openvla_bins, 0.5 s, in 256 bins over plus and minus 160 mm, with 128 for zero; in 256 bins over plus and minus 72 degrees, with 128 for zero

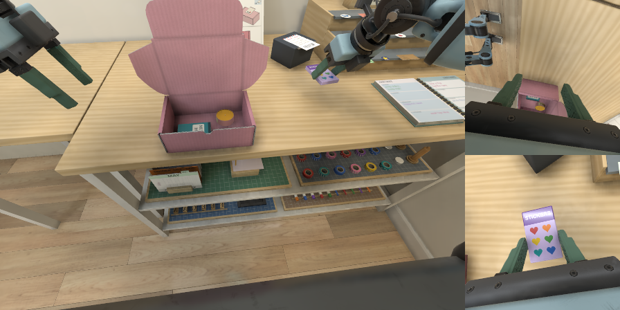R 264 -233 508, -15 11 98, 96 -21 17, 54. L -307 -129 353, 29 56 78, -11 -79 60, 70. Base. Camera 1160, 0 -60 -80

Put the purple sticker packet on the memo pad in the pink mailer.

81 165 64 145 126 145 120 128 128 128 128 128 128 162 128 128 128
